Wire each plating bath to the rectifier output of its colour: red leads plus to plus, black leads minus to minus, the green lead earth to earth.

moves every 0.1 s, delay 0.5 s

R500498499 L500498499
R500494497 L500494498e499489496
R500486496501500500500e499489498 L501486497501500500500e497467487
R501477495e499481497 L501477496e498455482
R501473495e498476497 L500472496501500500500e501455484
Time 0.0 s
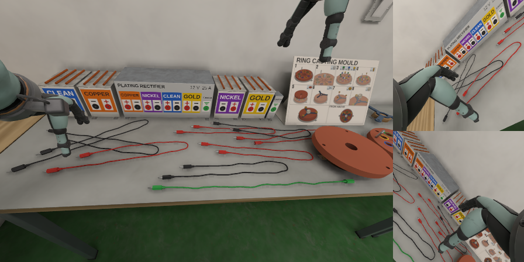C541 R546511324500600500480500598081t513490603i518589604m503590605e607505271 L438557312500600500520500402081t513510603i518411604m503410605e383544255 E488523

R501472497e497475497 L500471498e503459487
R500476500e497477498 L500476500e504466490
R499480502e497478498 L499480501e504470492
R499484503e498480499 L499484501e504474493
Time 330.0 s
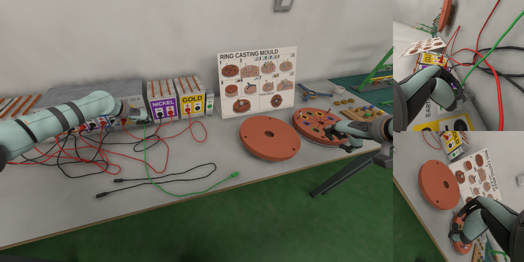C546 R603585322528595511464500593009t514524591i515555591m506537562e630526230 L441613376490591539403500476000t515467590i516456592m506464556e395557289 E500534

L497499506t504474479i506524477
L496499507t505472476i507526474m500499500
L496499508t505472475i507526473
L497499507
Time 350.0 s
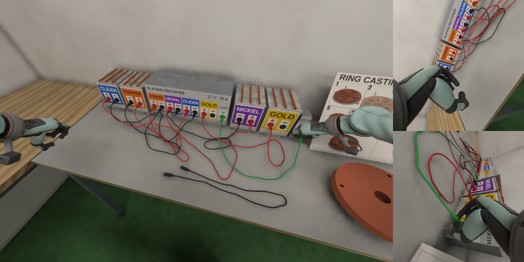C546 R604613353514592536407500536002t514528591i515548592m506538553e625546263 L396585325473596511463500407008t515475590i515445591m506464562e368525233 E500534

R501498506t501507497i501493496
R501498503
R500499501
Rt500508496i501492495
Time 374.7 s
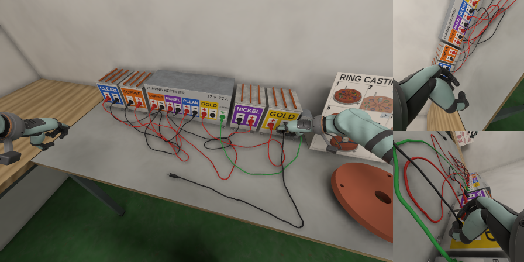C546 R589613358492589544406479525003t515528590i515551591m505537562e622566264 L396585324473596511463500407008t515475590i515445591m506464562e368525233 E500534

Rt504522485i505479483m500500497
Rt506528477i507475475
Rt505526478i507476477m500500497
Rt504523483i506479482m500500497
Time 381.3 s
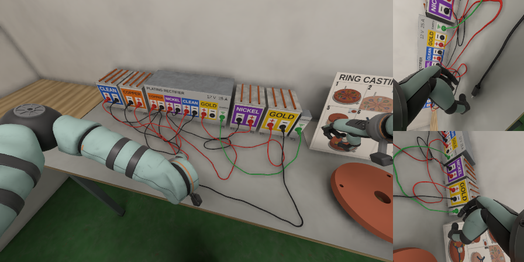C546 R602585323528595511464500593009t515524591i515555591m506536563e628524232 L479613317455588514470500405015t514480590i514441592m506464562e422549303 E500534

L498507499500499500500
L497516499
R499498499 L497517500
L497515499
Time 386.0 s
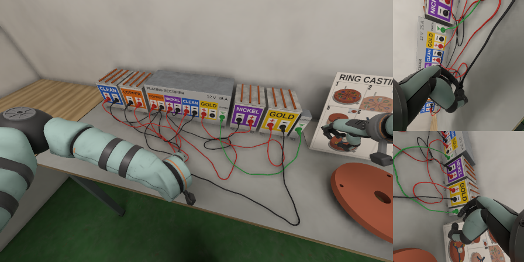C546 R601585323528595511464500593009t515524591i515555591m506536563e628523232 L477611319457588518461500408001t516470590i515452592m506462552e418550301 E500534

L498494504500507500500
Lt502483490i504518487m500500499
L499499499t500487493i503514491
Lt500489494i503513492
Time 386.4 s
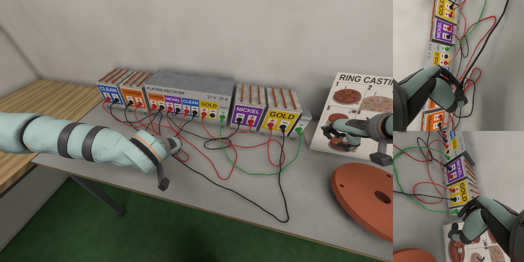C546 R602585323528595511464500593009t515524591i515555591m506536563e629524232 L476600327466589531430498428001t515471590i516452592m506462552e403544295 E500534

hold
hold
hold
hold
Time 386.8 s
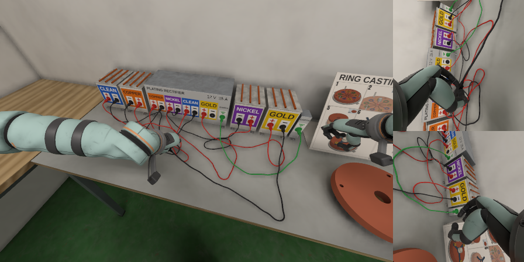C546 R602585323528595511464500593009t515524591i515555591m506536563e629524232 L475598328469589534424498435001t516471590i515452591m506462552e398543292 E500534

L500500499
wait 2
Lm500500501
B502500496
B509499482
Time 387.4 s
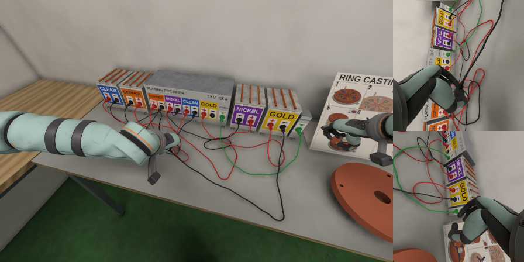C546 R602585323528595511464500593009t515524591i515555591m506536563e629524232 L475599328469589534424498435002t515471590i515452592m506462551e398543292 E500534

B517498465
L500500502 B524498451
L501500502499500500500 B528497443
B529497442
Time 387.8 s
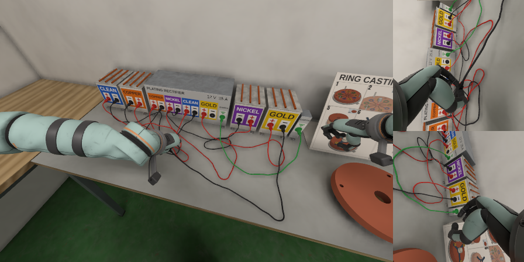C546 R602585323528595511464500593009t515524591i515555591m506536563e629524232 L476599328469589534424498435002t515471590i515452592m506462552e398543292 E500534

B525497449
B518498463
B509499480
R498496495500500500500
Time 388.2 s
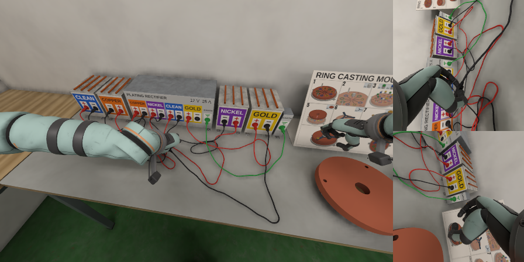C546 R602585323528595511464500593009t515524591i515555591m506536563e629524233 L476599329470589533424498435002t515471590i515452592m506462552e399543292 E500534

hold
hold
hold
hold
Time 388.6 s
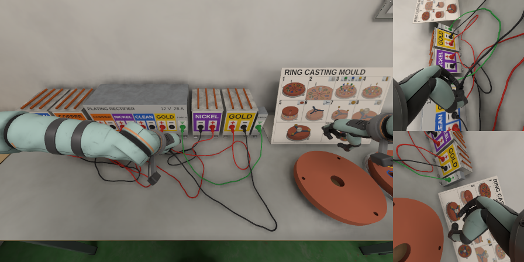C546 R601585322528596511464500593009t515524591i515555591m506536563e628523231 L475599327469589533424498435002t515471590i515452592m506462552e397543289 E500534

Lt500489495i503513491
hold
hold
hold
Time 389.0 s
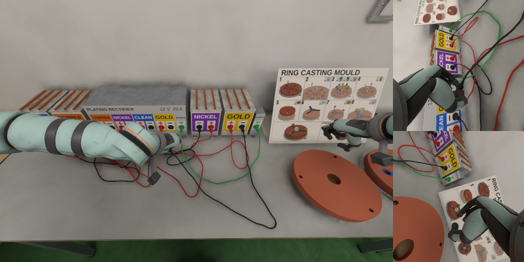C546 R602585323528596511464500593009t515524591i515555591m506536563e629523232 L476599328470589534424498435002t515471590i515452592m506462552e398543293 E500534

L499499500500501500500
L498501503500505500500
L497504506500510500500
L496507509499517500500
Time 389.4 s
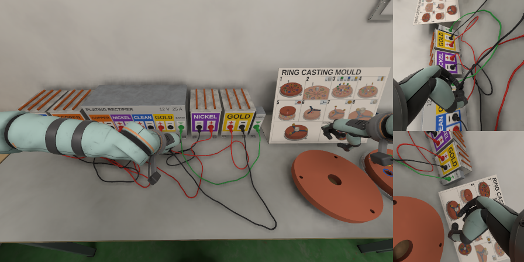C546 R601585323528596511464500593009t515524591i515555591m506536563e628523232 L475599328469589533424498435002t515472590i515452591m506462552e398543292 E500534

L494509513499521500500
L494512515499523500500t501485493i504515489
L494514515499524500500t501483491i504517487
L494514514499523500500t502480488i505519484
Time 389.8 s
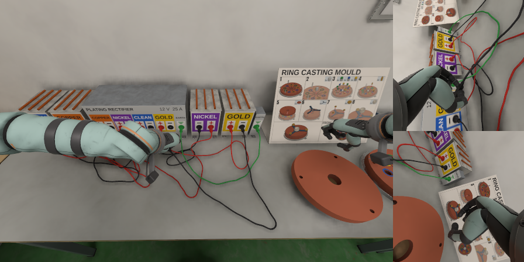C546 R601585323527596510464500593009t515524591i515555591m506536563e628523232 L475600330472589536419498442002t515472590i515452591m506462552e396544291 E500534

L495513513500521500500t502478487i505521482
L497510511500517499500t503476484i506523479
L497507507500512499500t503475483i506523478
L498503503501506500500
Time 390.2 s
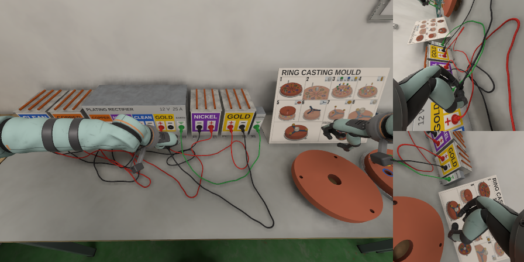C546 R602585323528596511464500593009t515524591i515555591m506536563e629523232 L474605336483590540405496468002t515471590i515452591m506462552e392545288 E500534

Lt502479487i505521482
Lt501483490i504519485m500500499
Lt500487494i503515489m500500498
Lt500489495i503513490m500500499
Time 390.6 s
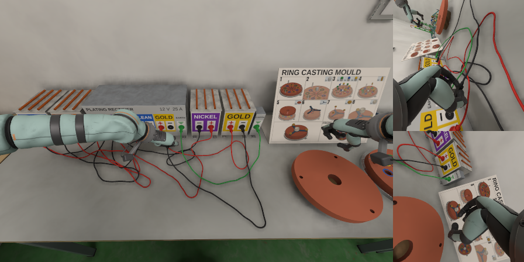C546 R602585323528596511464500593009t515524591i515555591m506536563e629523232 L472611342496590543400497496001t515471590i516452591m506462552e392545288 E500534

hold
hold
hold
Lt501489495i503513491m500500501
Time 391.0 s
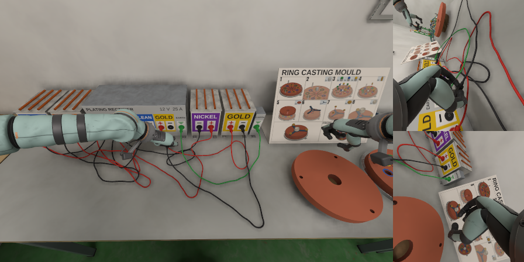C546 R602585323528596511464500593009t515524591i515555591m506536563e629523232 L472611342497590543400497500001t514471590i516452591m506462552e392546288 E500534

Lt501491496i503511492
Lt500492497i502510493
hold
Lt500492497i502509494
Lt501493497i499508495
Li497507496
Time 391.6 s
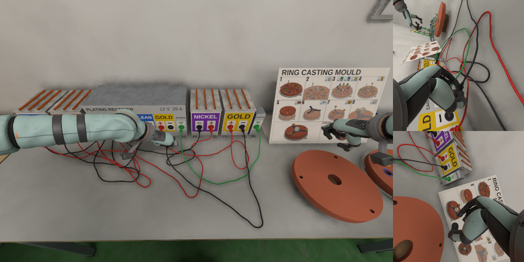C546 R602585323528596510464500593009t515524591i515555591m506536563e629523232 L472611342497590543400497500002t514472590i515452591m506462551e393546288 E500534

hold
Lt503493497
hold
L500499500500499500500
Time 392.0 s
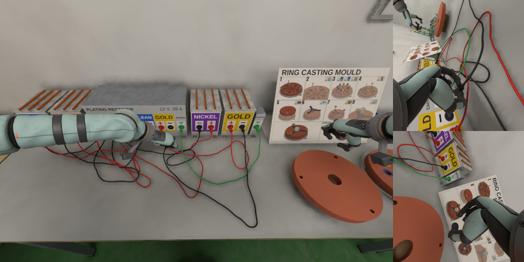C546 R602585323528596510464500593009t515524591i515555591m506536563e629523232 L472611342497590543400497500002t512472591i520453591m506462552e393546288 E500534

L500500507499496500500
L499500516499492500500
L499501522499488500500e513500510
L500501524499487500500
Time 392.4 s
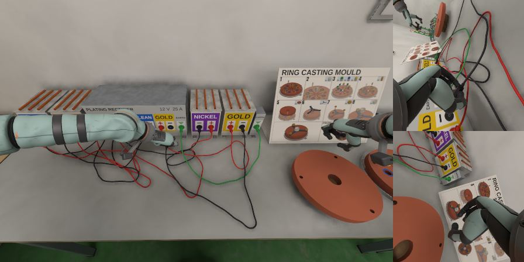C546 R602585323528596511464500593009t515524591i515555591m506536563e629523232 L472611342497590543400497500003t513473591i515453591m506462552e393546288 E500534

L500500520499489500500t501491496i502508495
L500499514500492500500t501489495i502510494
L499499510500496500500t501491496i502508495
L499499508500498500500t500493497i500507496
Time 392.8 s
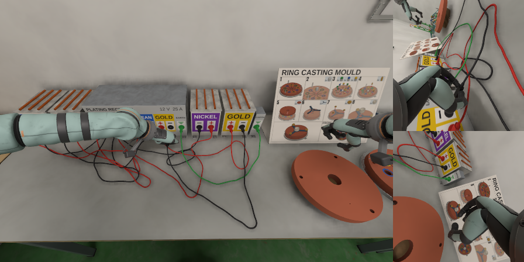C546 R602585323528596511464500593009t515524591i515555591m506536563e629523232 L472612346494591542400497493003t514473591i515453591m506462552e394546289 E500534

L499498508t501493497
L500498507
L500498507
L499498507
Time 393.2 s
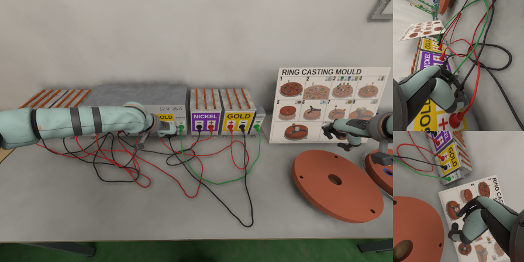C546 R601585323528596510464500593009t515524591i515555591m506536563e628523232 L472613355487591539403496477003t514473591i517453591m506462552e400546293 E500534

hold
L499499501t499491496i501508495
Lt499489495i502509494
Lt499488494i502510494
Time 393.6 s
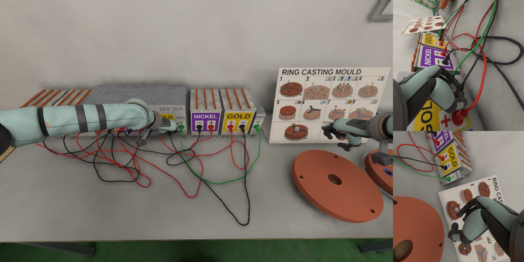C546 R602585323528596511464500593009t515524591i515555591m506536563e628523232 L472613359487591538403496475003t514473591i515453591m506462552e402547294 E500534

L499499499t500485493i503512493
L499499494t500484492i503513491
L499499490
L499499488t500487494i503512493
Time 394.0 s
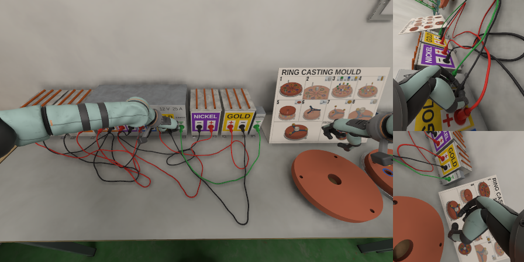C546 R602585323528596511464500593009t515524591i515555591m506536563e628523232 L472613361487591538403496475003t516473591i516453591m506462552e403548295 E500534

L499498488t500492496i502508495
L500498492t499494497i501507496
hold
Lt500493497
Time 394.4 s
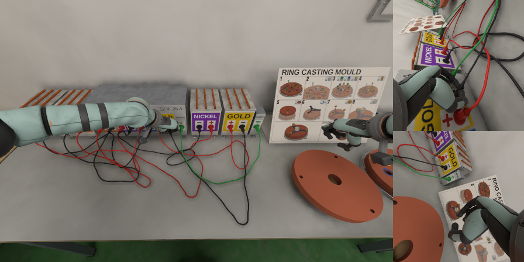C546 R602585323528596510464500593009t515524591i515555591m506536563e628523232 L472613361487591539403496475002t515472591i516453591m506462552e402547295 E500534

hold
hold
hold
hold
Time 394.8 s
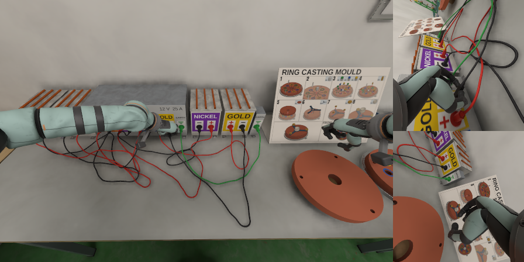C546 R602585323528596511464500593009t515524591i515555591m506536563e629523232 L472613357487591539403496475003t514473591i516453591m506462552e400547293 E500534

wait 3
L499498499499503499500
L499498500498507499500
L499499501496510500500
L500500502495512500500
L500499503495513499500
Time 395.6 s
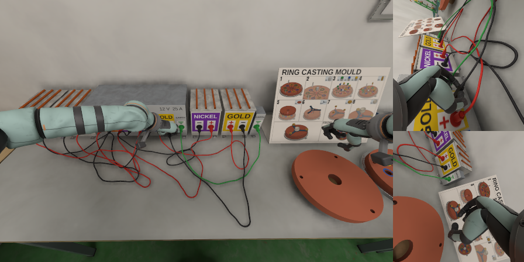C546 R602585323528596511464500593009t515524591i515555591m506536563e628523232 L472613357487591538403496475003t514473591i515453591m506462552e400547293 E500534

L499499503496512499500t502491496i502508495
L500499503498509499500t502489495i502509494
L500498504499505500500t501490496i502508495e509504504
L500498505499502500500t501493497i501506496e509501504
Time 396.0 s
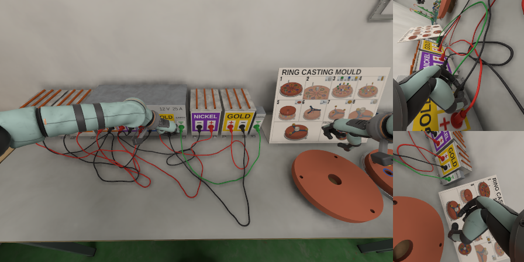C546 R602585323528596511464500593009t515524591i515555591m506536563e628523232 L472613357491593535401496487003t514473591i515453591m506462552e401548294 E500534

L499498505
L499499503
Lt500493497
Lt500491496i500508496
